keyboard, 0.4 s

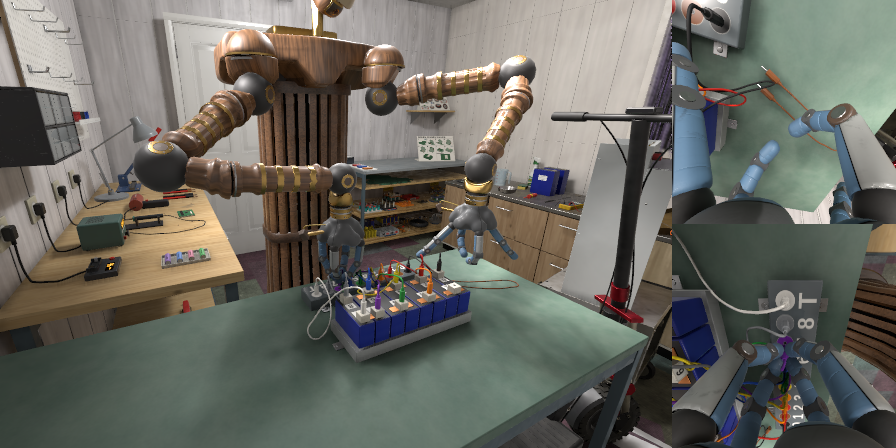R 17 450 844, 1 100 0, 32 0 95, 6, tips 0 -14 179, 15 0 179, 1 11 178, -10 2 178. L 405 431 913, 0 100 0, 2 0 100, 25, tips 0 22 163, 143 0 160, 0 -22 163, -143 0 160. Base. Camera 529, 0 33 94, 100 -1 0

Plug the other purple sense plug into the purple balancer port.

R> d1 r7 w2 x6 thumb 0 -2 3 index 3 0 3 middle 0 3 3 ring -3 0 3
